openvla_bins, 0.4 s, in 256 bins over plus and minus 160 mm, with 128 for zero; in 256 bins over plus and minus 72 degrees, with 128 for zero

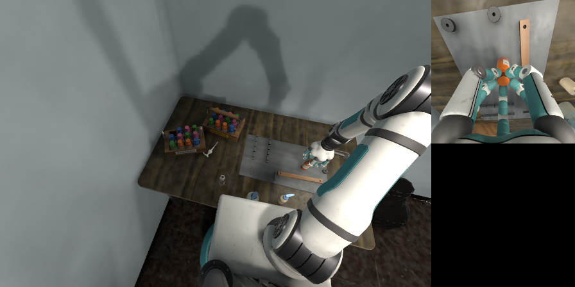R 495 87 902, 0 52 86, -97 21 -13, 23, tips 0 -19 147, 19 -6 146, 11 16 147, -12 16 147, -18 -6 147. Base. Camera 923, 0 -52 -86

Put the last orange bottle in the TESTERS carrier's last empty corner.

128 128 128 128 128 128 8 128 133 125 122 129 125 124 123 125 132 122 124 135 130 124 128 128 128
